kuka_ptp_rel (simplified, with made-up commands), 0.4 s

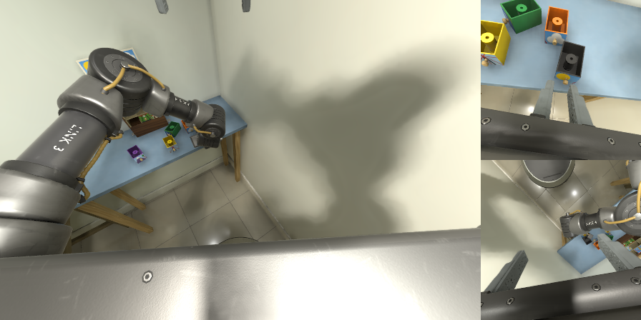R joints 163 -13 -137 74 -28 84 -163, 441 30 570, 0 0 -100, 0 100 0, 110. L joints 94 -1 -132 89 -68 -34 30, 628 144 66, 62 29 -73, 41 -91 -1, 23. Torso joints 701. Base. Camera 121 -5 636, 55 -3 -84, -6 -100 0

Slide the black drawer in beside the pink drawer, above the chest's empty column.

R: PTP_REL {A1 0.05, A2 0.11, A3 -0.06, A4 0.05, A5 0.02, A6 0.03, A7 -0.06}
L: PTP_REL {A1 -1.47, A2 0.25, A3 2.11, A4 -1.16, A5 -1.02, A6 -2.40, A7 -2.31}
